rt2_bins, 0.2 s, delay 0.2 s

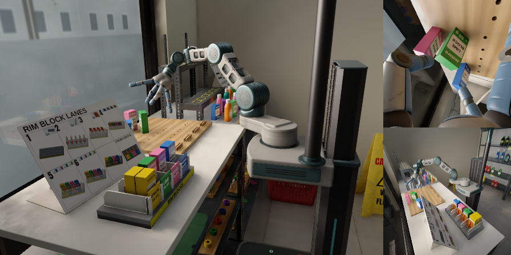R 717 -154 1049, 43 48 -76, -64 76 11, 72, tips 0 -45 158, 124 0 138, 0 46 157, -124 0 138. Base. Camera 4 1202 1395, 32 -89 -31, -94 -33 -4

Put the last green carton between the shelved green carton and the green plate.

0 128 128 128 128 128 129 141 128 128 128 128 128 128 128 128 128 128 128 128 128 128 128
